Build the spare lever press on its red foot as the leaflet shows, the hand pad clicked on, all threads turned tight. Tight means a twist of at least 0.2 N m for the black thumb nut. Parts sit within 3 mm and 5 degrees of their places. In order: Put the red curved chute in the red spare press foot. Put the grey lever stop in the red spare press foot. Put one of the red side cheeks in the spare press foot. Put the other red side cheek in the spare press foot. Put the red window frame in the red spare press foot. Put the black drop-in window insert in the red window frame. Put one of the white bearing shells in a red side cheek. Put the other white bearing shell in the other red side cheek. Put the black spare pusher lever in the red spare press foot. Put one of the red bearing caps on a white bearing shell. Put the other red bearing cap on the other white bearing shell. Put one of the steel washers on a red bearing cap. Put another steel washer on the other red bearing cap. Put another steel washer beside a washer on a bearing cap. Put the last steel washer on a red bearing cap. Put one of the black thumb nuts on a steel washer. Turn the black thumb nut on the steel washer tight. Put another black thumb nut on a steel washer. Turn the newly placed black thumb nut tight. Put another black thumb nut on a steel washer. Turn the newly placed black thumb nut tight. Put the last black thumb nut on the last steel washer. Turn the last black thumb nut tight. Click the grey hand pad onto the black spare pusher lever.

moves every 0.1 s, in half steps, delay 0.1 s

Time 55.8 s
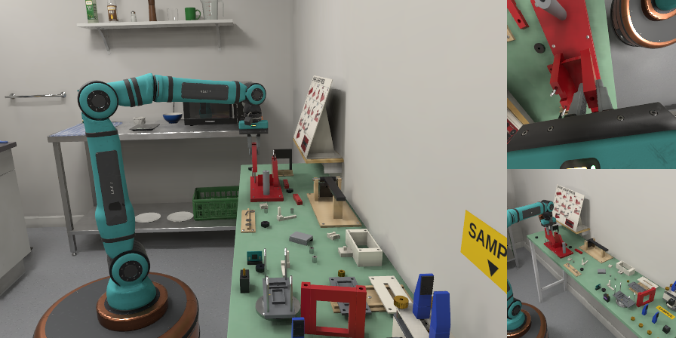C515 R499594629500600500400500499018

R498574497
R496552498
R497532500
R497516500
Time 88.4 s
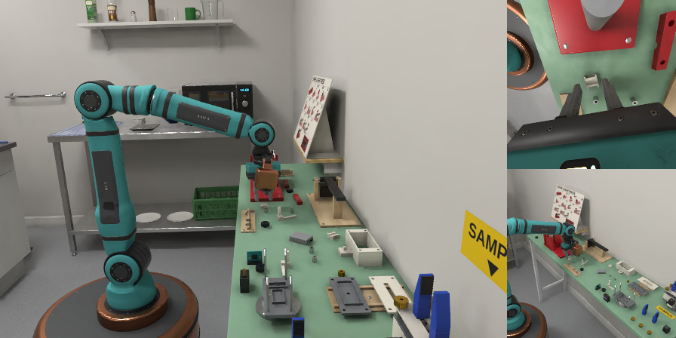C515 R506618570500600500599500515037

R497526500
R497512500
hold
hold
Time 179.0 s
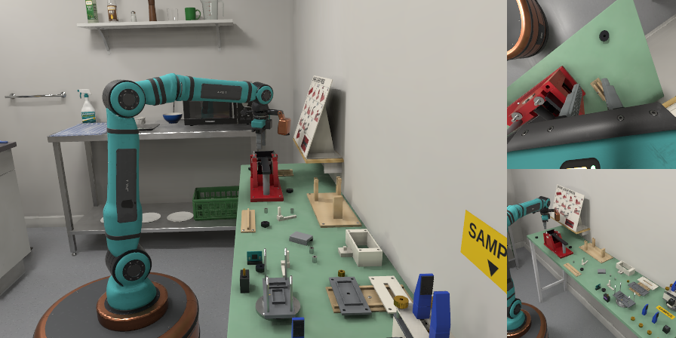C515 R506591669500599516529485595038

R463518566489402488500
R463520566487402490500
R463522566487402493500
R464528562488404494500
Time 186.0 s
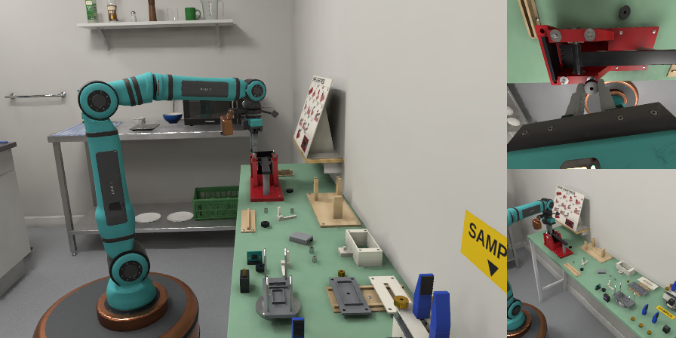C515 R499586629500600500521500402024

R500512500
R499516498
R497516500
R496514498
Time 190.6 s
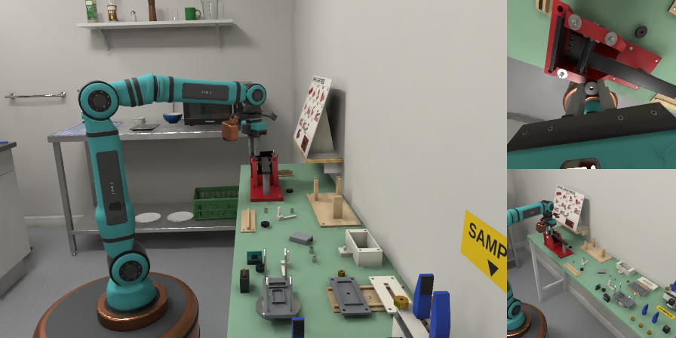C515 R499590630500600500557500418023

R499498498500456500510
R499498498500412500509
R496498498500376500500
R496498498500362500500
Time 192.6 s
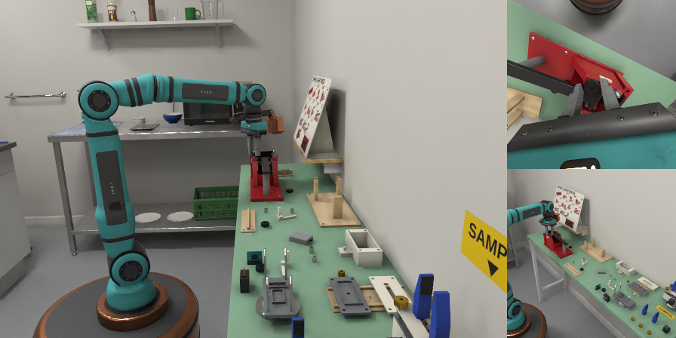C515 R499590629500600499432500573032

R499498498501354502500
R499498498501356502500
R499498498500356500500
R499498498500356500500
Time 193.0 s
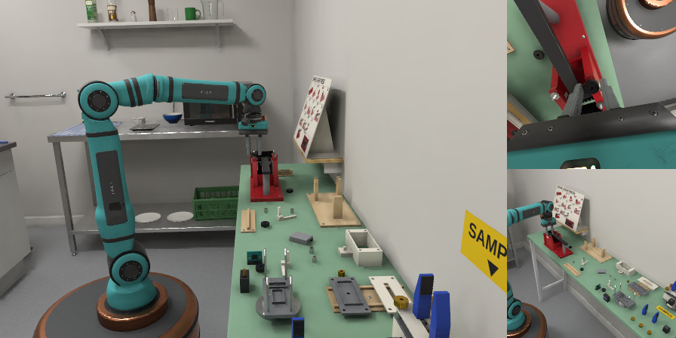C515 R499590629500600500400500493032

R496496498500356500500
R497496500500356500500
R497498500500356500500
R499498498498362501500
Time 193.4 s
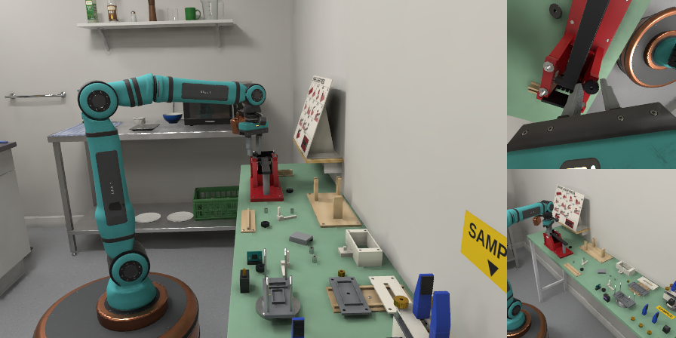C515 R499590629500600500434500425032

R499498498498400501500
R499498498498442501500
R497498500500476500500
hold
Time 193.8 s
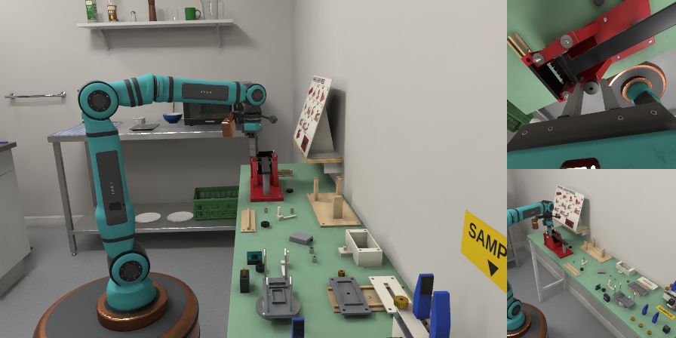C515 R499590629500600500481500402032

hold
hold
R499496498500544500468
R499496498500588500500
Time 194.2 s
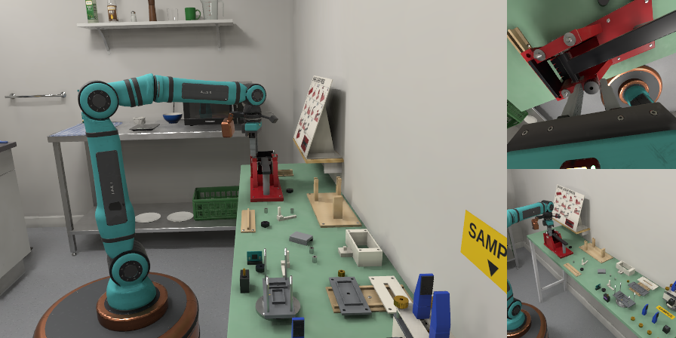C515 R499590630500600500482500402032

R499498498500624500500
R499498498500638500500
R499498498500642500500
R499498498500644500500
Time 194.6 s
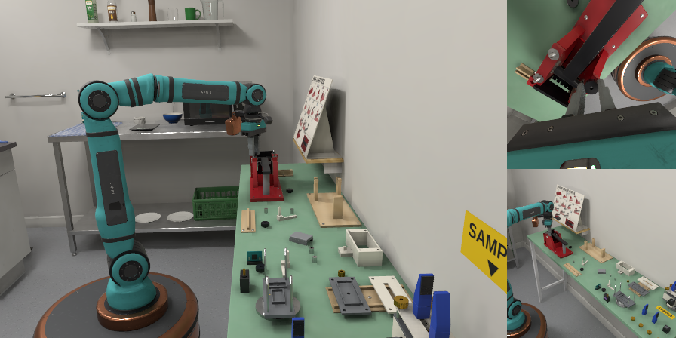C515 R499590630500600500428500431023

R499498498500644500500
R499498498500644500500
R499498498500644497500
R499498498500644497500
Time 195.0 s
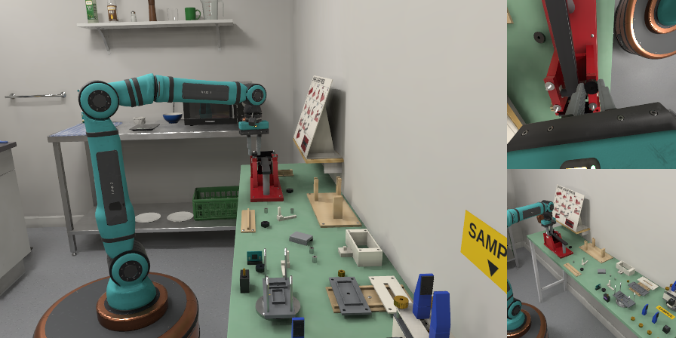C515 R499590630499600500400499502023

R499498498500644497500
R499498498499644498500
R499498498499644498500
R499498498499644498500
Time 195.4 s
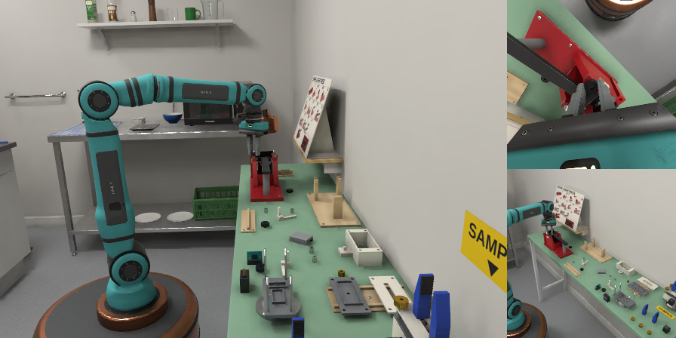C515 R499590630499600500424499565023

R499498498499644498500
R499498498499644498500
R499498498499644498500
R499498498500644500500
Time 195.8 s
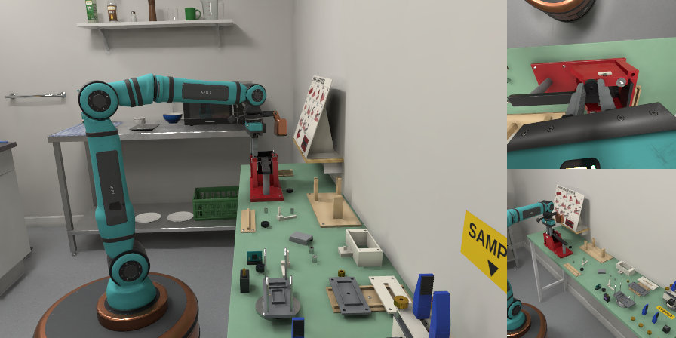C515 R499590630500600500502500600023

R499498498500644500500
R499498498500644500500
R499498498500644500500
R499498498500644500500
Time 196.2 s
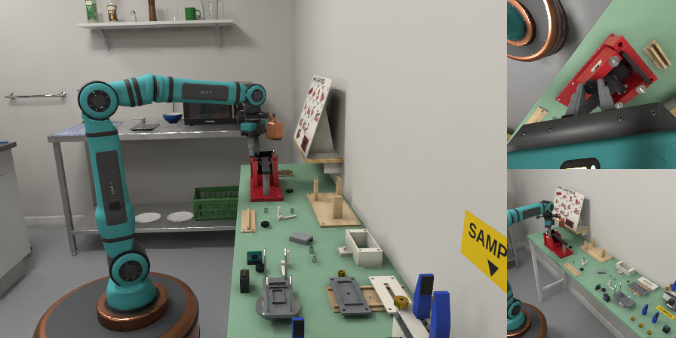C515 R499590630500600501572500569023

R499498498500644500500
R499498498500644500500
R499498498500644500500
R499498498500644500500
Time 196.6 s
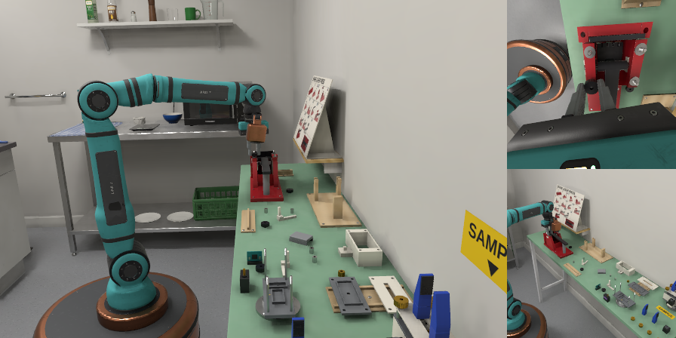C515 R499591630500600500600500508023

R499498498500644500500
R499498498501638502500
R499498498501602502500
hold
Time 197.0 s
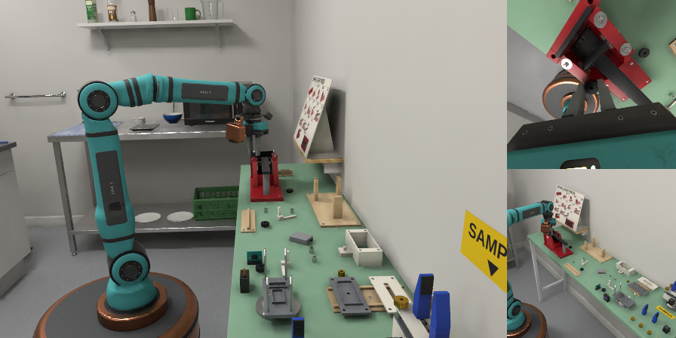C515 R499591630500600500571500429023

hold
R499498498500508500500
hold
hold
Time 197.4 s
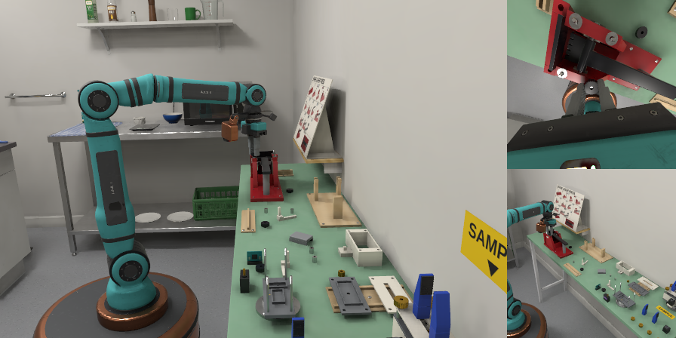C515 R499591630500600500558500418023

hold
R499498498500456500510
R499498498500412500509
R498496497500376500500
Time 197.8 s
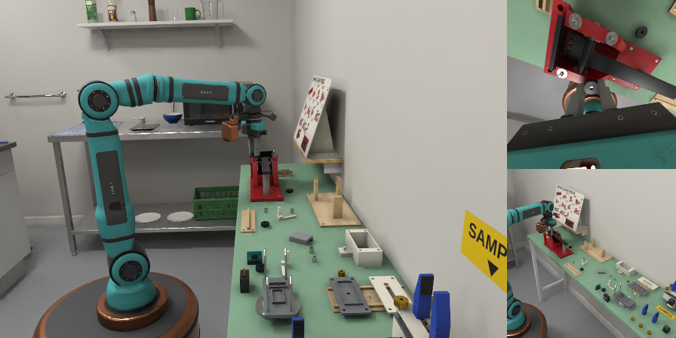C515 R499591630500600500560500420033

R496496498500362500500
R496496498500358500500
R497498500500356500500
R497498500500356500500
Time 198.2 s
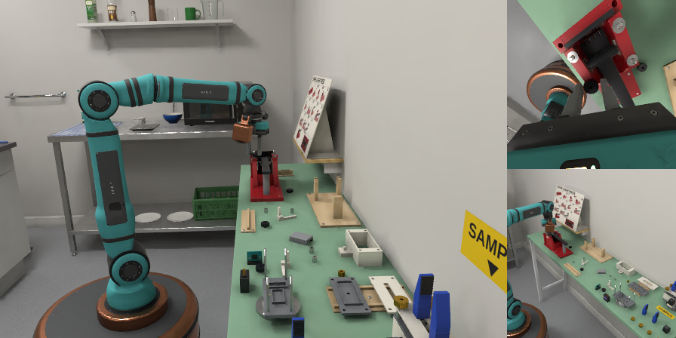C515 R499590629499600500597501478032

R497498500502356499500
R497496500502356499500
R497496500502356499500
R499496498499356498500
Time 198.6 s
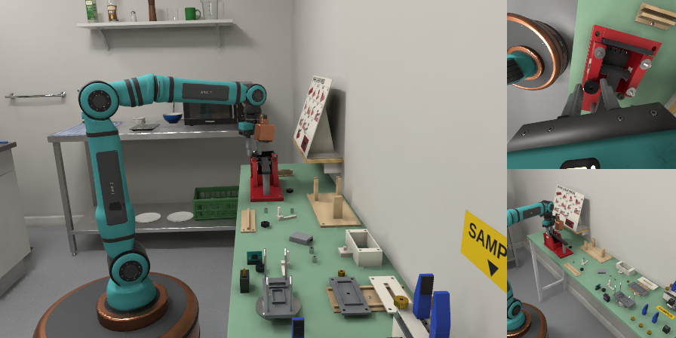C515 R499591629499600500585500553032

R499498498499356498500
R499498498500356500500
R497498500500356500500
R496498498502356499500
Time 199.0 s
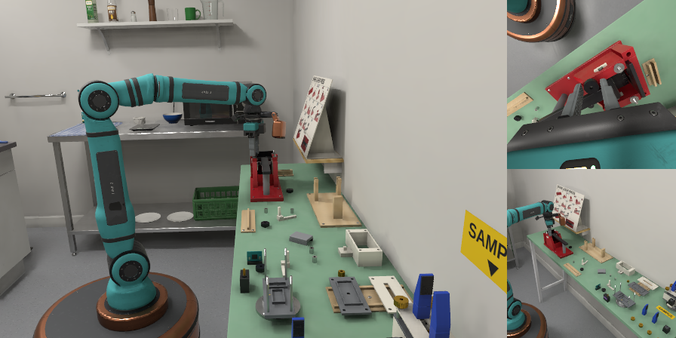C515 R499590630500600500523501597032

R496498498502354499500
R498496497500354500500
R499496498500356500500
R499498498500356500500
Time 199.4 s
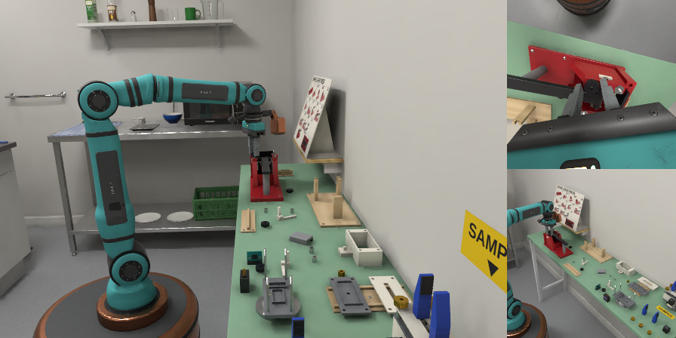C515 R499590629500600500447500585032

R499498498500356500500
R499498498500356500500
R499498498500356500500
R497498500500356500500
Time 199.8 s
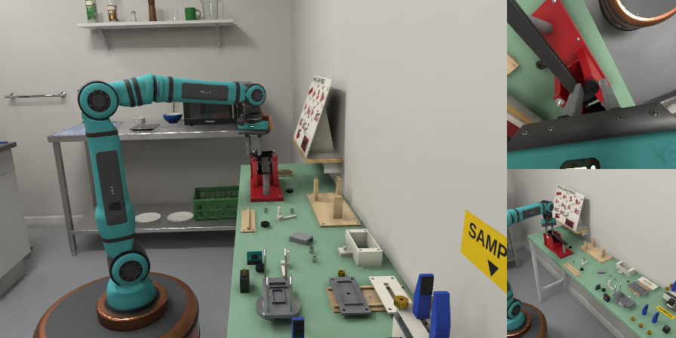C515 R499590629500600500401500513032

R497496500498356501500
R497496500498356501500
R499496498498356501500
R499498498501356502500
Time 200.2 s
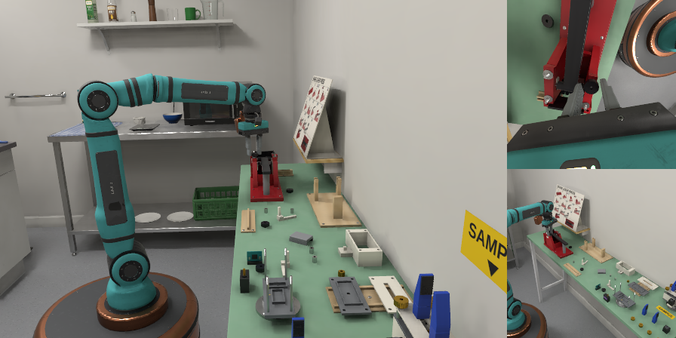C515 R499590629500600500421500439032

R499498498500362500500
R497498500500400500500
R497498500500442500500
hold
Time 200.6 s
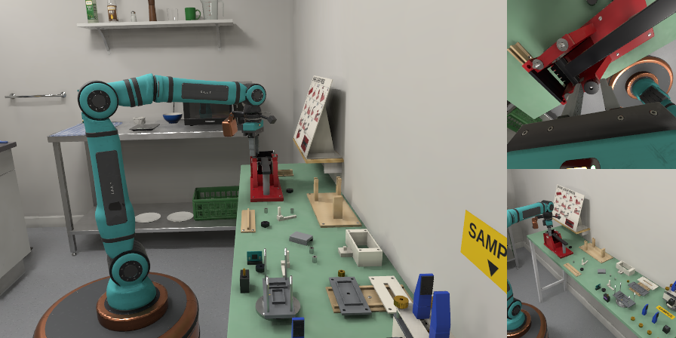C515 R499590629500600500477500403032

hold
hold
hold
R499496498500544500468
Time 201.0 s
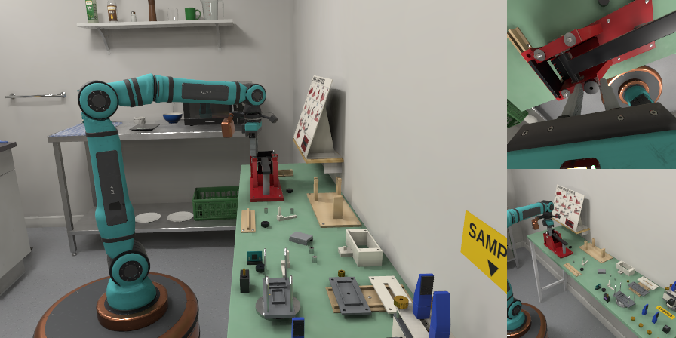C515 R499590629500600500483500401032

R499498498500588500500
R499498498500622500500
R497498500500638500500
R497498500500642500500
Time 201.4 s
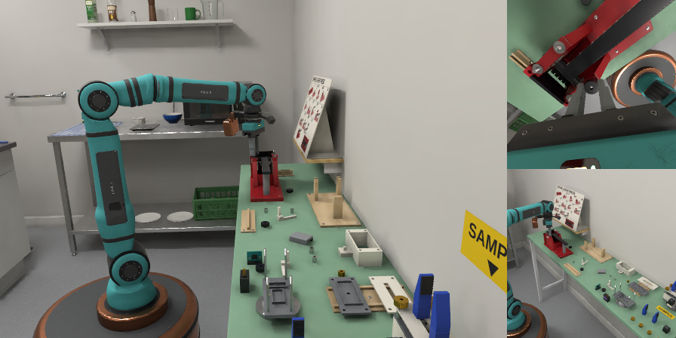C515 R499590630500600500450500413024

R497498500500644500500
R497498500500644500500
R499498498500644500500
R499498498502644499500
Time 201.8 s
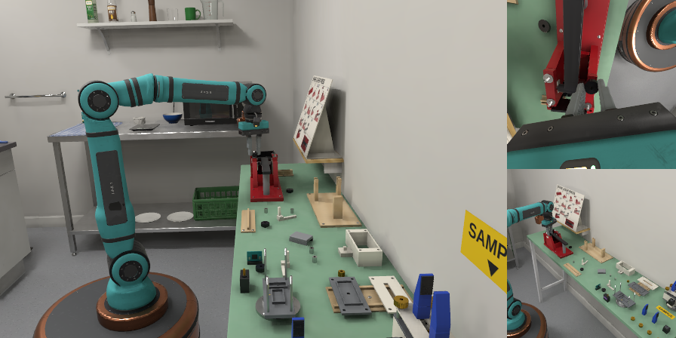C515 R499590629500600500402500482024

R499498498502644499500
R499498498502644499500
R499498498500644500500
R499498498500644500500
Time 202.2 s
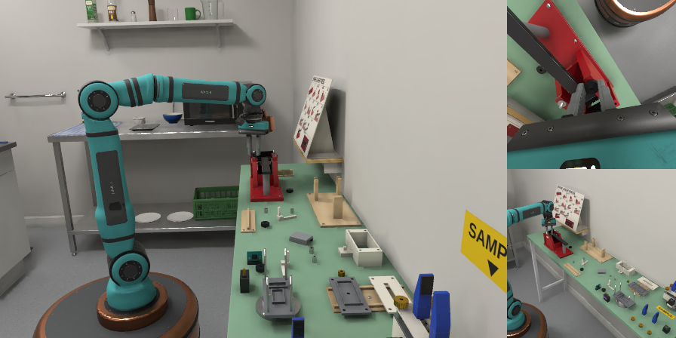C515 R499590629500600500418500557024

R499498498500646500500
R499498498499646498500
R499498498499644498500
R499498498499644498500
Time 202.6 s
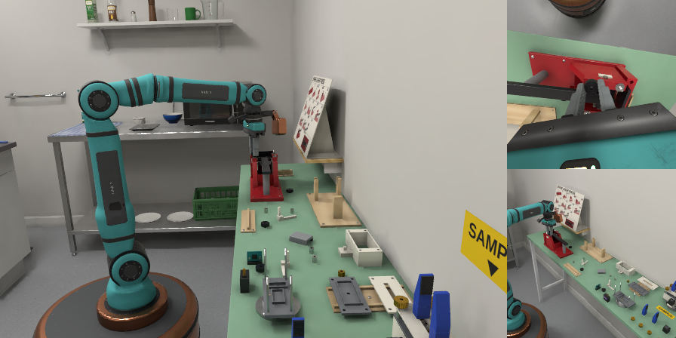C515 R499590630499600500473499596024

R499498498499644498500
R499498498499644498500
R499498498499644498500
R499498498500644500500
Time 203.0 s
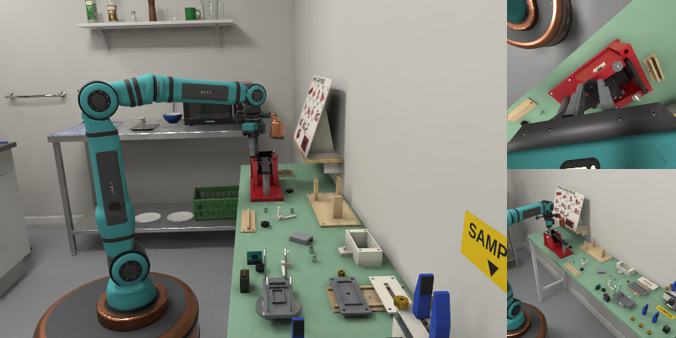C515 R499590630500600500549500587024

R499498498500644500500
R499498498500646500500
R498498497500646500500
R498498497500644500500
